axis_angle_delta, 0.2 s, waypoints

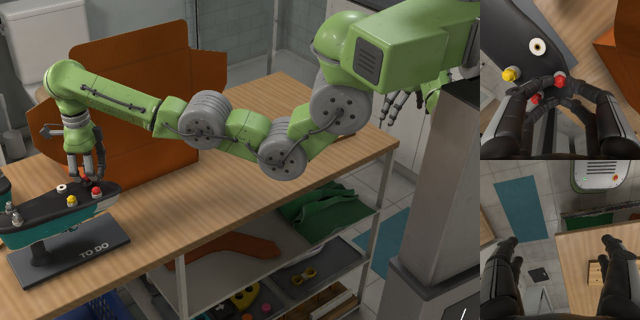R 416 -342 113, 0 0 -100, 0 100 0, 126, tips 18 -74 147, 18 74 147, -18 74 147, -18 -74 147. L 448 612 187, -4 -6 -100, 83 -55 0, 14, tips 18 14 146, 18 -15 146, -18 -6 143, -18 7 143. Base. Camera -613 789 982, 71 -38 -59, -47 -88 1

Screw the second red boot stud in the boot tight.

right position: 0.0 -0.1 0.0; rotation: 0.64 -0.77 0.02 0.1
left position: -0.2 0.0 0.2; rotation: -0.01 0.02 -1.00 6.7; gripper: 0.1; thumb: 0.1 0.0 0.0; index: 0.0 -0.1 0.0; middle: 0.0 -0.1 0.0; ring: 0.0 0.1 0.0
base: 0.0 0.0 0.0
